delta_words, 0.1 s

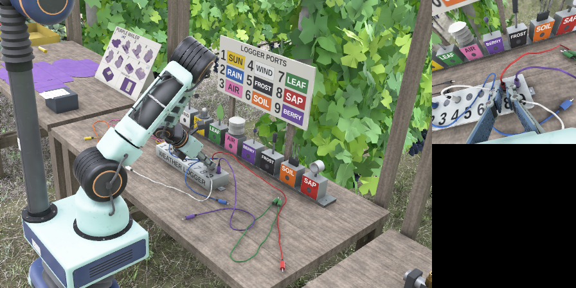R 16 847 1513, 53 71 46, 65 1 -76, 11. Base. Camera 922, 2 45 89, 100 -5 0

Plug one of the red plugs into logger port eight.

R left 2 down 16 near 3 tipnear 1 tipleft 1 close 11 B500500500
